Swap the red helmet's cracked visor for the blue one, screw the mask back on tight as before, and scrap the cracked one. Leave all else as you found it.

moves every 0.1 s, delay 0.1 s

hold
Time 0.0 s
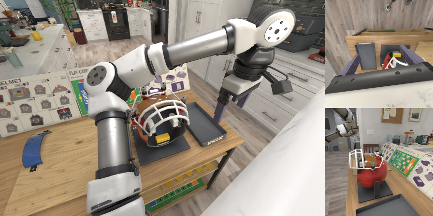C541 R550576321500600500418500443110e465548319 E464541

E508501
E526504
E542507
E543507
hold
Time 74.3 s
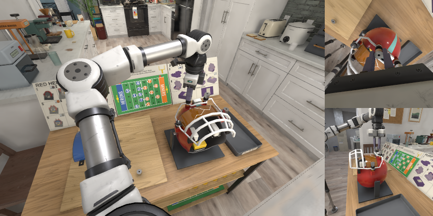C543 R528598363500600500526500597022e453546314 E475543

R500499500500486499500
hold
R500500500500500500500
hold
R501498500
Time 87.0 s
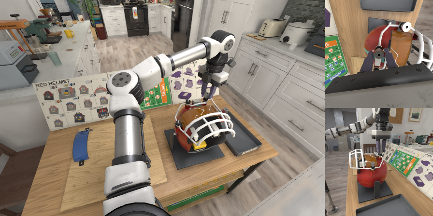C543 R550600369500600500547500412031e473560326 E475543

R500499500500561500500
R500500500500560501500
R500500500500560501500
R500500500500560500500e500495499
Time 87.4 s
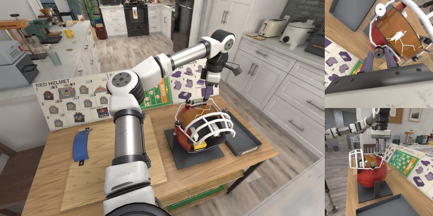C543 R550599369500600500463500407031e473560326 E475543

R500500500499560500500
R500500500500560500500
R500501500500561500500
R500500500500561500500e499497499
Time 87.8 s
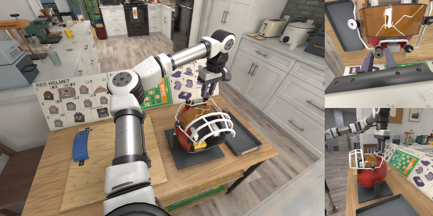C543 R550599369500600500405500467031e473560326 E475543

R500500500500560500469e500491498
R500499500500560500500
R500500500500556500500
R500500500500536500500
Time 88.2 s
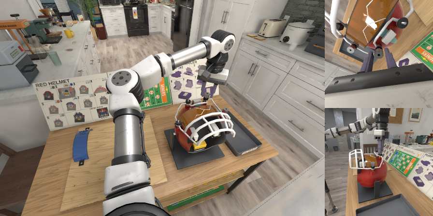C543 R550599369500600500414500551031e473559326 E475543

R500500500500515500500
hold
hold
hold
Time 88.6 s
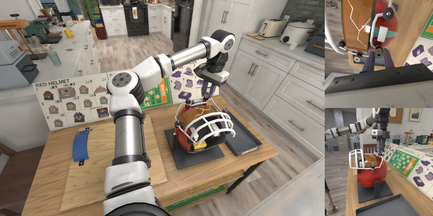C543 R550599369500600500435500576024e473560326 E475543

hold
R500500500500476500500
R500500500500452500500
R500500500500440500500
R500500500500440500500
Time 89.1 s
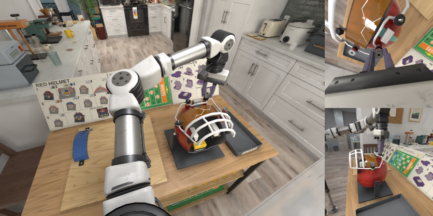C543 R550599369500600500409500542024e473559326 E475543

R500500500500440500500
R500500500500439500500
R500500500500439500500
R500500500500440500500
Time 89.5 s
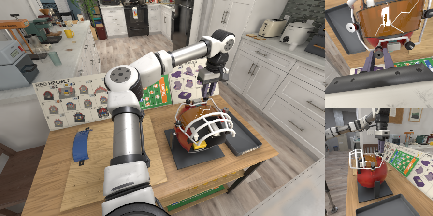C543 R550599369500600500415500448024e473554324 E475543

R500500500500440500500
R500499500500440500500
R500499500500439500500
R500499500500439500500e502485495
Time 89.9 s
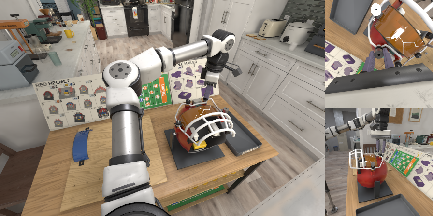C543 R550599369500600500473500404024e473551323 E475543

R500499500500440500500e501491497
R500499500500440500500e501499500
R500499500500440500500
R500499500500439500500e501499500
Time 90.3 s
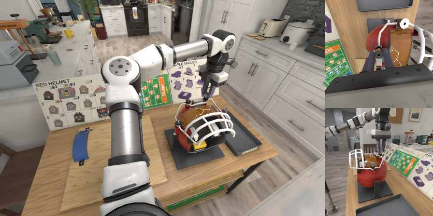C543 R550599369500600500565500424024e473548322 E475543

R500499500500439500500e500502501
R500499500500440500500
R500499500500440500500e500502501
R500499500500440500500
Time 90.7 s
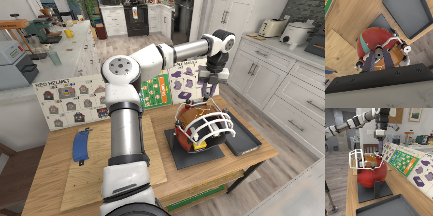C543 R550600369500600500599500489024e473548322 E475543

R500499500500439500500e500498499
R500499500500439500500e499502500
R500499500501440500500
R500499500501440500510e501495498
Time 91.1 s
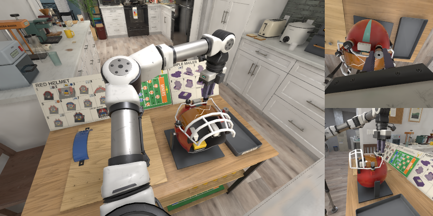C543 R550599369500600500573500569024e473548322 E475543

R500499500500440500508e500501500
R500499500500443500500
R500499500500463500500
hold
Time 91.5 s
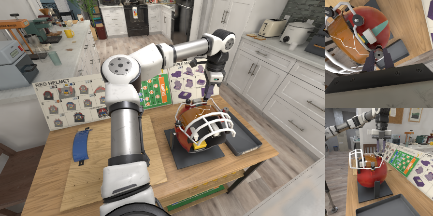C543 R550599369500600500500500600024e473547322 E475543

hold
R500499500500500500500
R500500500
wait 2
R500500500500524500500e498508503
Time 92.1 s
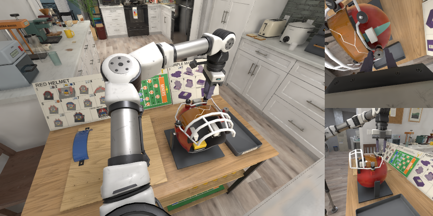C543 R550599369500600500495500600032e473547322 E475543

R500501500500548500500
R500501500500560500500
R500501500500560500500
R500500500500560500500
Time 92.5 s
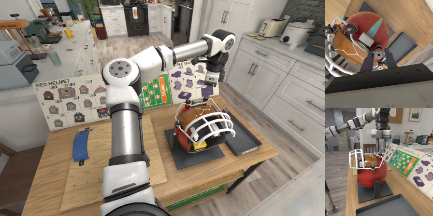C543 R550599369500600500547500588032e473550323 E475543

R500500500500560500500
R500500500500560500500
R500500500500561500500
R500500500500561500500
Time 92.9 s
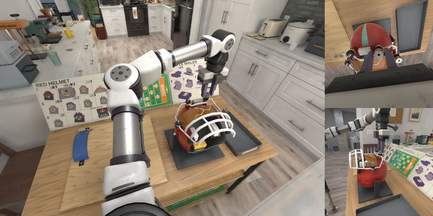C543 R550599369500600500598500522032e473554324 E475543

R500501500500560500500
R499501500500560500500
R500500500500560500500
R500500500500560500500
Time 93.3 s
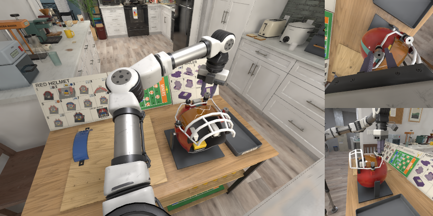C543 R550599369500600500580500440032e473558325 E475543

R500500500500560500500e500500500
R500500500500561500500
R500499500500561500500
R500500500500560500500
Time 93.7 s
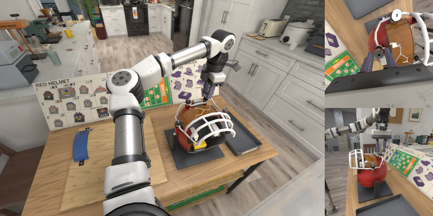C543 R550599369500600500506500400032e473559326 E475543

R500500500500560500500e500500500
R500501500500560500500e500492498
R500500500500560500500
R500499500500560500500
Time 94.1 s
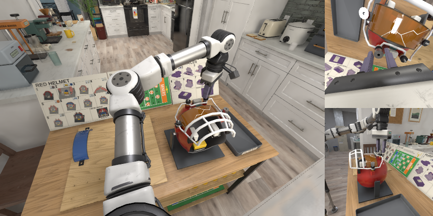C543 R550599369500600500421500439032e473558325 E475543

R500500500500561500500
R500500500500561501500e502500501
R500500500500560501468e501494499
R500500500500560500500
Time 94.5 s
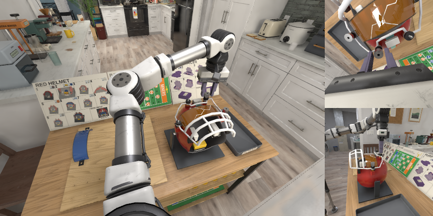C543 R550599369500600500401500510032e473560326 E475543

R500500500499556500500
R500500500500537500500
R500500500
hold
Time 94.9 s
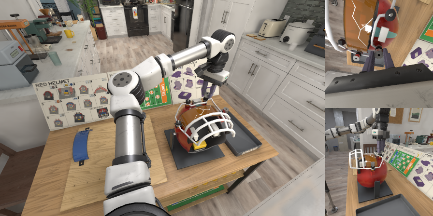C543 R550599369500600500435500576024e473560326 E475543

hold
R500500500500500500500
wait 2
R500500500500476500500
R500500500500452500500
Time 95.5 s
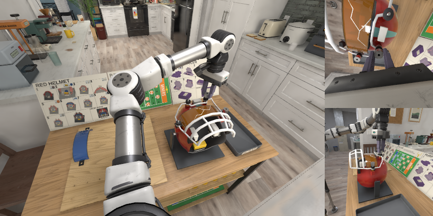C543 R550599369500600500433500574024e473560326 E475543

R500500500500440500500
R500500500500440500500
R500500500500440500500
R500500500500440500500
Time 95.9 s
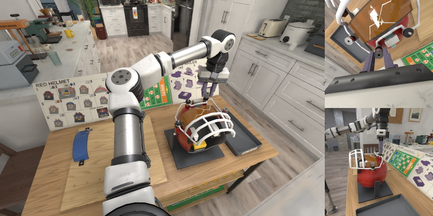C543 R550599369500600500400500500024e473557325 E475543

R500500501500439500500
R500500501500439500500
R500500500500440500500
R500500500500440500500e500486495
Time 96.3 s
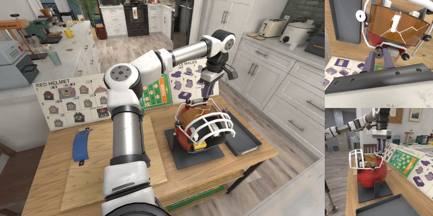C543 R550599369500600500436500423024e473554324 E475543

R500500500500440500500
R500499500500440500500
R500499500500439500500e501494498
R500499500500439500500e500500500
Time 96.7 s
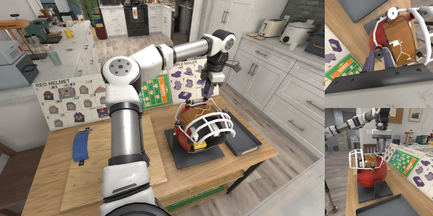C543 R550599369500600500516500401024e473548322 E475543

R500499500500440500500
R500499500500440500500e500499500
R500499500500440500500e500502501
R500499500500439500500
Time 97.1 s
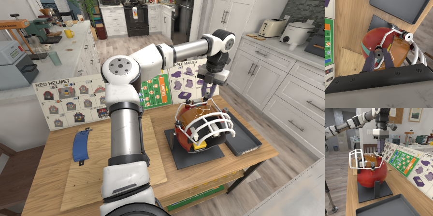C543 R550599369500600500586500448024e473548322 E475543

R500499500500439500500e500500500
R500499500500440500500e500501500
R500499500500440500500
R500499500500440500500e500500500
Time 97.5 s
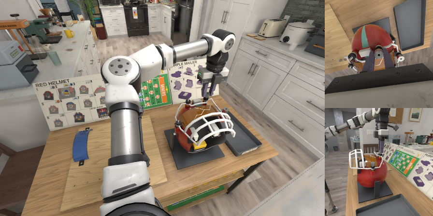C543 R550599369500600500595500531024e473548322 E475543

R500499500500439500500e500502501
R500499500500439500510
R500499500500440500508e501501501
R500499500500444500500
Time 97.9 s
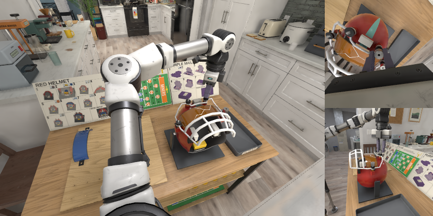C543 R550599369500600500537500593024e473547322 E475543

R500499500500463500500
hold
hold
hold
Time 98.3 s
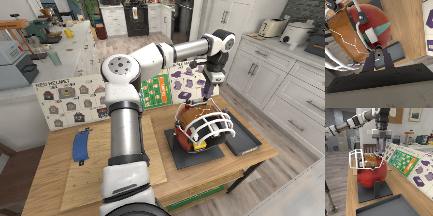C543 R550599369500600500495500600028e473547322 E475543

hold
hold
R501501500500524500500
R501501500500548500500
R500501500500559500500
